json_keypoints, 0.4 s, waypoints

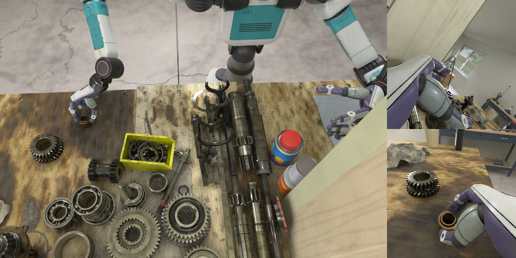R 314 -630 31, 53 -9 -84, -17 -99 0, 36, tips 15 20 122, 24 70 123, 6 71 123, -8 29 71, -16 30 61. L 530 65 384, -10 -99 -10, -96 12 -25, 93, tips 15 10 122, 21 -103 119, 4 -105 123, -13 -106 119, -28 -102 98. Camera 879 -260 937, -48 3 -88, 5 100 0
{"right": {"points": [249.8, -618.6, 132.0, 318.7, -602.2, 31.2, 309.0, -657.6, 31.2], "thumb": [15.3, 19.6, 121.7], "index": [24.2, 70.5, 122.9], "middle": [6.1, 71.2, 122.5], "ring": [-8.2, 28.9, 70.7], "little": [-16.3, 30.4, 61.3]}, "left": {"points": [542.6, 183.3, 396.3, 476.1, 71.6, 369.7, 584.7, 57.5, 398.2], "thumb": [15.0, 9.7, 122.0], "index": [21.3, -103.4, 119.1], "middle": [4.0, -104.9, 122.9], "ring": [-12.6, -105.6, 119.4], "little": [-28.4, -101.5, 98.4]}}

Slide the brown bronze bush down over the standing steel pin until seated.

{"right": {"points": [254.3, -615.6, 167.5, 322.3, -606.1, 67.0, 315.3, -647.1, 67.0], "thumb": [18.3, 47.6, 112.7], "index": [21.7, 56.3, 120.1], "middle": [5.8, 58.2, 118.0], "ring": [-8.2, 28.1, 65.5], "little": [-16.5, 30.5, 57.9]}, "left": {"points": [542.7, 183.6, 396.3, 476.2, 71.9, 369.7, 584.8, 57.8, 398.2]}}
